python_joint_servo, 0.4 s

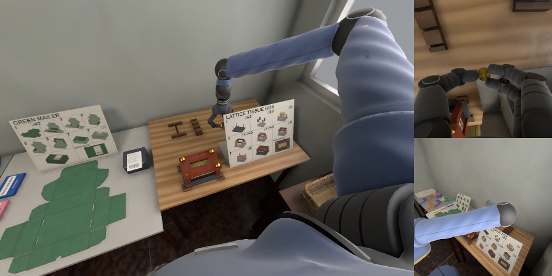R joints 103 46 -123 102 -66 4 -113, 756 -338 921, 1 -1 -100, -22 -98 1, 14, tips 0 -20 158, 15 18 160, -15 16 159. Torso joints 774. Base. Head -19 48. Camera 132 -33 1588, 63 -22 -75, -33 -94 0
arm.servo_j([1.804, 0.797, -2.141, 1.784, -1.148, 0.061, -1.964])
arm.gripper.move(0.014)
arm.move_thumb(0.000, -0.020, 0.158)
arm.move_index(0.015, 0.018, 0.160)
arm.move_middle(-0.015, 0.016, 0.159)
torso.move(0.774)
base.move(0.000, 0.000, 0.000)
head.move(-0.337, 0.836)

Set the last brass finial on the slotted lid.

arm.servo_j([1.851, 0.720, -2.175, 1.886, -1.113, 0.074, -2.380])
arm.gripper.move(0.000)
arm.move_thumb(0.000, -0.016, 0.156)
arm.move_index(0.015, 0.014, 0.158)
arm.move_middle(-0.015, 0.013, 0.158)
